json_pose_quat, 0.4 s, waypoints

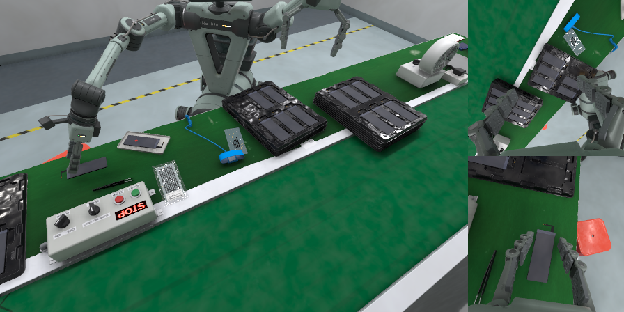R 843 -226 48, 36 -39 -85, -75 -67 0, 54. L 506 390 333, 0 0 -100, 0 -100 0, 116. Camera 1167 370 631, -63 -16 -76, -28 96 2
{"right": {"position": [0.843, -0.226, 0.048], "rotation": [0.111, 0.877, -0.393, 0.252], "gripper": 0.054}, "left": {"position": [0.506, 0.390, 0.333], "rotation": [0.000, -1.000, 0.000, 0.000], "gripper": 0.116}}

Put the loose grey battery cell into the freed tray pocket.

{"right": {"position": [0.844, -0.225, 0.016], "rotation": [0.111, 0.877, -0.393, 0.253]}, "left": {"position": [0.507, 0.390, 0.333]}}
